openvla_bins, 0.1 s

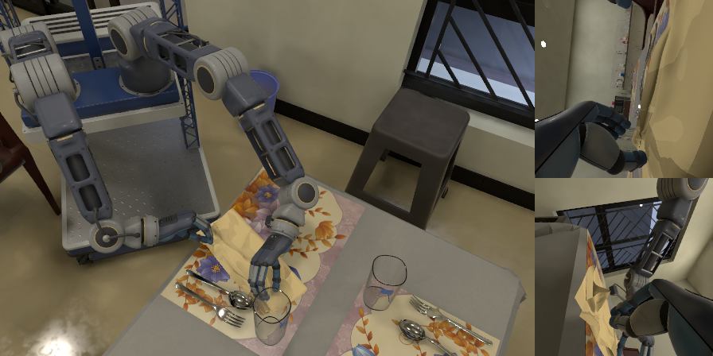R -138 134 1046, 69 55 47, 67 -74 -10, 0, tips 12 35 104, 18 43 106, 3 41 105, -11 42 102. L -1 238 978, 7 99 11, 70 -13 70, 36, tips 12 -15 105, 17 -63 105, 3 -64 105, -10 -64 102. Camera 937, 2 -63 -77

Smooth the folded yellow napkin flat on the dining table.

128 128 128 128 128 128 0 128 128 128 128 128 128 128 128 128 128 128 128 128 129 129 128 128 128 115 128 128 128 128 128 128 128 128 128 128 128 128
